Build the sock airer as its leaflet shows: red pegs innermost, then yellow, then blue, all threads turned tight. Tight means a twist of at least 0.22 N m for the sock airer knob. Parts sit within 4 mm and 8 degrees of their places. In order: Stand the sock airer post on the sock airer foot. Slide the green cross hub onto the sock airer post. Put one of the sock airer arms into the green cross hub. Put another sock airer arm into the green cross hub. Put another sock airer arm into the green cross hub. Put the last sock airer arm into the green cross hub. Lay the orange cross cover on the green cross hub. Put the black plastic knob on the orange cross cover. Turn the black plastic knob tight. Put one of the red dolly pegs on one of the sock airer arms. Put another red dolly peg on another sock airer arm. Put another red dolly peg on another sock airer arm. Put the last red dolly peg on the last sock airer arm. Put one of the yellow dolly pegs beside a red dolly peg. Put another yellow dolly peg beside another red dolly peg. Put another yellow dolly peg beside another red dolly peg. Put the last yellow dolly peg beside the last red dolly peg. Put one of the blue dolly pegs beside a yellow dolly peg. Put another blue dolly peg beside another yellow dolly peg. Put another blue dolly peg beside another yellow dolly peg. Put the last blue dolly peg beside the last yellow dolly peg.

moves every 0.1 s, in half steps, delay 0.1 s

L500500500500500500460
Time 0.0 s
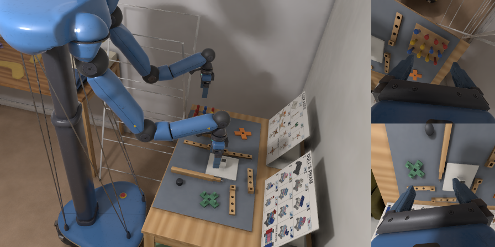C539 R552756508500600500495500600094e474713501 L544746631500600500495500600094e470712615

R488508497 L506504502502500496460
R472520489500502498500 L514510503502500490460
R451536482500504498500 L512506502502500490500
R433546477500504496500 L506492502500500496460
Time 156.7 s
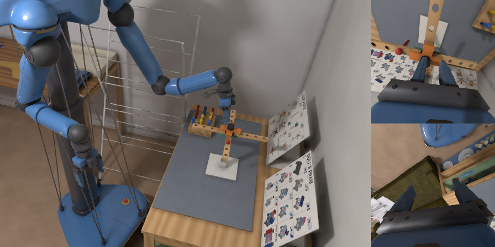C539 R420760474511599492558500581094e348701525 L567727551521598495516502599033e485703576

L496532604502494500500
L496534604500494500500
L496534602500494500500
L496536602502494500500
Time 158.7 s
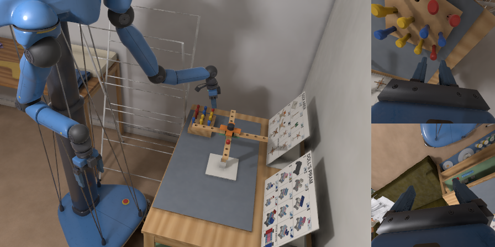C539 R420760474511599492558500581094e348701525 L563773639520598500497501600033e478707608

hold
L498514500
L498528500502500498500
L498526500
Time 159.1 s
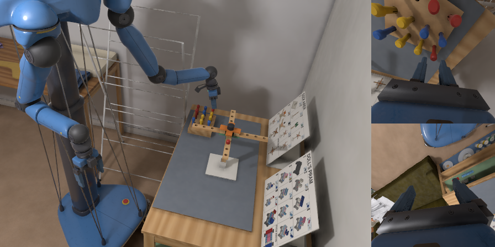C539 R420760474511599492558500581094e348701525 L563775639520598500497501600033e478707608

L500518500
L500512500
L500510500
hold
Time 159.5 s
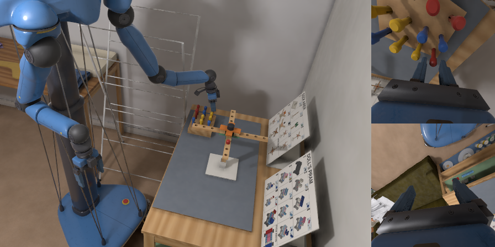C539 R420760474511599492558500581094e348701525 L563779639521598501497500600033e478707608

L500500500
L500500500500500500467
hold
hold
hold
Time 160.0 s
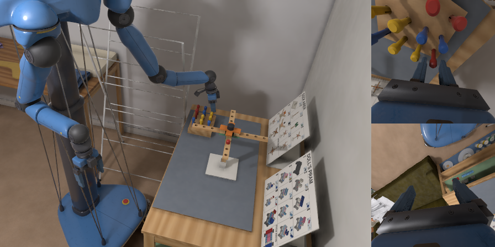C539 R420760474511599492558500581094e348701525 L563780639521598501497500600026e478706608

hold
hold
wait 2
L498476498
L500448498
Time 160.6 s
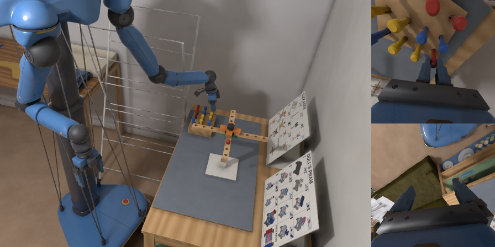C539 R420760474511599492558500581094e348701525 L563780639521598501497500600018e478706608

L506424496
L511408488500500498500
L523406471502500496500
L534414455502500496500
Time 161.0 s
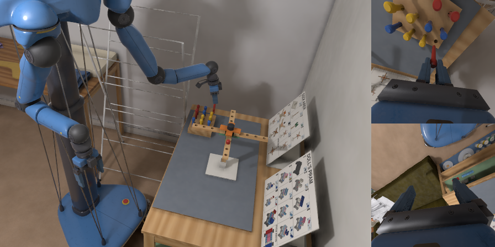C539 R420760474511599492558500581094e348701525 L565762637523597501497499600018e477707606

L544422442502500496500
L545428434502500496500
L543434426502500496500
L543438422502500494500
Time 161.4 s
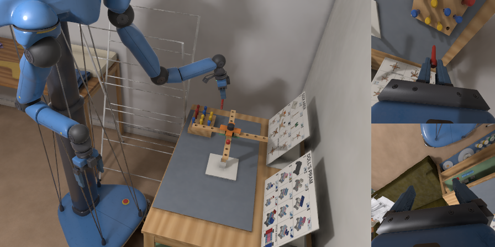C539 R420760474511599492558500581094e348701525 L574745623526597503497497600018e482705603

L543442420
L541444420500500496500
L539446418500500496500
L536448414
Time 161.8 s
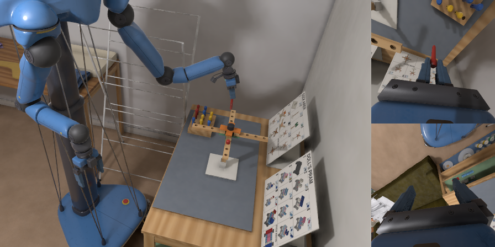C539 R420760474511599492558500581094e348701525 L583733606529596504497497600018e489702597

L534448412498500498500
L530450411
L522452407
L516456405498500502500
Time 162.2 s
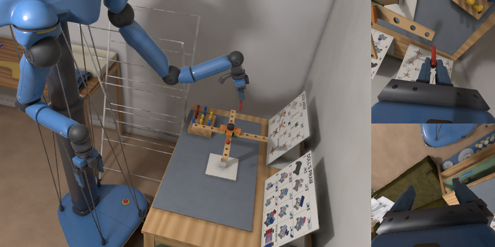C539 R420760474511599492558500581094e348701525 L590722586530595504496497600018e497696589

L512460403498500504500
L510460402498500504500
L506464400498500506500
L504468400496500506500
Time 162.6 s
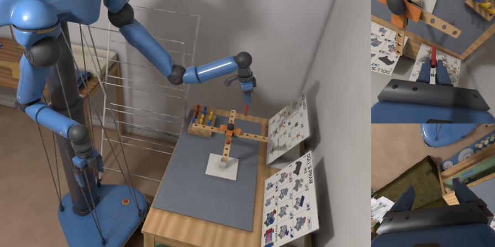C539 R420760474511599492558500581094e348701525 L592713565527596503496498600018e504689579

L502478400496500506500
L502488404496500506500
L501506420498500506500
L500522442498500504500
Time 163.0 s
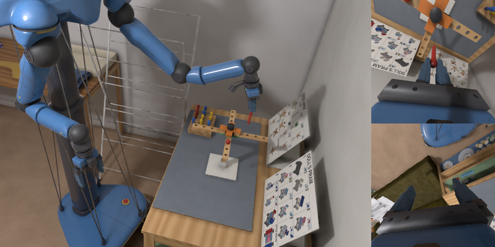C539 R420760474511599492558500581094e348701525 L593709543522597501496500600018e509680568

L499530468
L500530488
L500524500
L500516502
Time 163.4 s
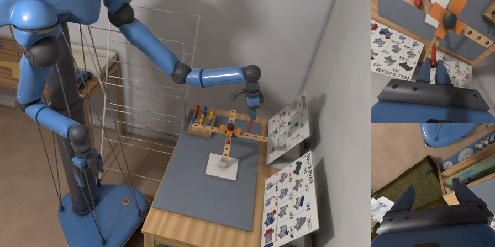C539 R420760474511599492558500581094e348701525 L593715537521598500496500600018e509678564

L500510502
L500504500
hold
hold
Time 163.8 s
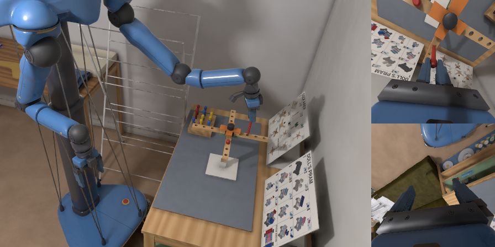C539 R420760474511599492558500581094e348701525 L593717537521598500496501600018e508679565

L500500500
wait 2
L500504500502500500500
L500512500
L500514500
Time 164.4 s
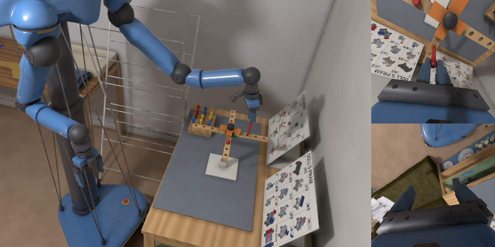C539 R420760474511599492558500581094e348701525 L593718537521598501496500600018e508679565

L500514500
L506516500500500502500
L510518498502500504500
L506516500
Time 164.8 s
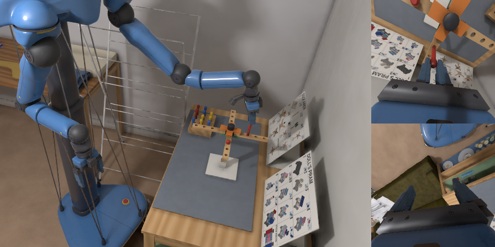C539 R420760474511599492558500581094e348701525 L594721537521598501496500600018e508679564

L502516500
hold
hold
hold
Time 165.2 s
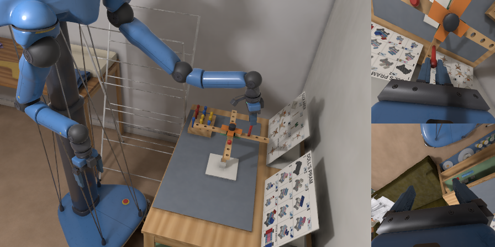C539 R419760474511599492558500581094e348701525 L595721537520598502496499600018e510677564

L500544502
L498572502
L496586502
L496586502
